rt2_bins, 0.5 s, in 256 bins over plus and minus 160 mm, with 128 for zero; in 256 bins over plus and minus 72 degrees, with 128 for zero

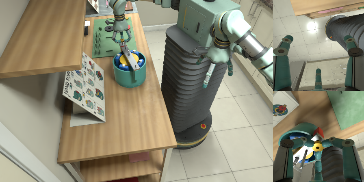R 442 -224 1069, -1 4 -100, -99 -14 0, 22, tips 0 -20 131, 16 8 131, -16 9 131. L 276 346 1188, 0 0 -100, 1 -100 0, 142, tips 0 82 147, 71 -41 147, -71 -41 147. Base. Camera 838 748 1780, -29 -59 -75, -88 47 -3

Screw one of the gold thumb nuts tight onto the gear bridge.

0 128 128 128 128 128 128 242 128 129 128 128 127 128 128 127 126 128 128 128 128 128 128 0 128 128 128 128 128 128 128 128 128 128 128 128
